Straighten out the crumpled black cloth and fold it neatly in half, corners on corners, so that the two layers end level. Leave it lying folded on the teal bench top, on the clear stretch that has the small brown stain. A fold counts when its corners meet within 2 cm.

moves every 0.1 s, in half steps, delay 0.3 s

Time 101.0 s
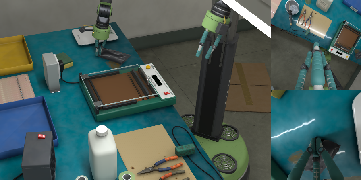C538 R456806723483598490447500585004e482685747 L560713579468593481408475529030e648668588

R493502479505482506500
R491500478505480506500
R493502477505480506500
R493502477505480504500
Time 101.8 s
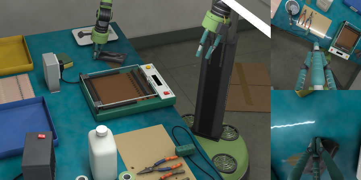C538 R453806715478597492428490569004e482688745 L561713579468593481408475529030e648668588

hold
hold
hold
R501504502500500500512
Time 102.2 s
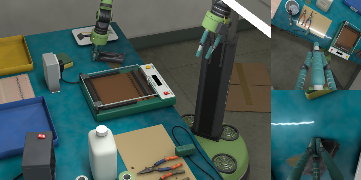C538 R453806713477597492425487565004e482688744 L560713579468593481408475529030e648668588

R501504502500500500523
hold
R505502502499500498513
R504500503
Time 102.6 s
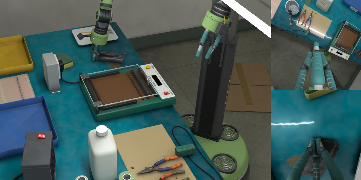C538 R452806713476597492425487565015e482688744 L561713579468593481408475529030e648668588

R501494502500500500500
R500478500
R497460504501500502515
R489440514501502502500
